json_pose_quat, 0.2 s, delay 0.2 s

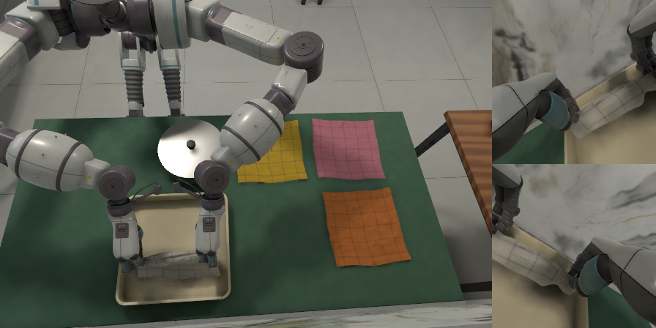R 890 72 892, 30 0 -96, 96 -1 30, 0, tips 21 49 151, 30 66 155, 7 66 153. L 890 279 903, 29 0 -96, -96 1 -29, 0, tips 22 -53 151, 29 -70 154, 6 -67 153. Base. Camera 1040 332 1850, -42 8 -90, 7 100 5
{"right": {"position": [0.890, 0.072, 0.892], "rotation": [0.103, 0.703, 0.696, 0.108], "gripper": 0.000, "thumb": [0.021, 0.049, 0.151], "index": [0.030, 0.066, 0.155], "middle": [0.007, 0.066, 0.153]}, "left": {"position": [0.890, 0.279, 0.903], "rotation": [0.105, -0.695, 0.704, -0.104], "gripper": 0.000, "thumb": [0.022, -0.053, 0.151], "index": [0.029, -0.070, 0.154], "middle": [0.006, -0.067, 0.153]}, "base": [0.000, 0.000, 0.000]}

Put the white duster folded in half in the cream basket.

{"right": {"position": [0.869, 0.072, 0.883], "rotation": [0.123, 0.701, 0.691, 0.125], "thumb": [0.025, 0.072, 0.142], "index": [0.029, 0.047, 0.146], "middle": [0.007, 0.059, 0.150]}, "left": {"position": [0.869, 0.280, 0.893], "rotation": [0.121, -0.692, 0.701, -0.125], "thumb": [0.025, -0.075, 0.142], "index": [0.029, -0.052, 0.146], "middle": [0.006, -0.062, 0.151]}}
